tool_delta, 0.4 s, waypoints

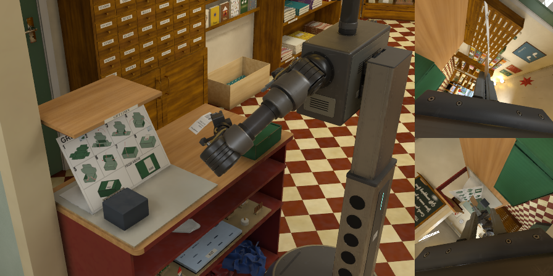R 251 990 2121, -78 40 -48, 52 84 -15, 28. L 33 1002 1932, -16 4 99, -28 -96 -1, 0. Base. Camera 1213, 0 50 87, 100 0 0

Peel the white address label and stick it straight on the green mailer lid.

R500500500500500500500 L404471550506455482499 B500500499
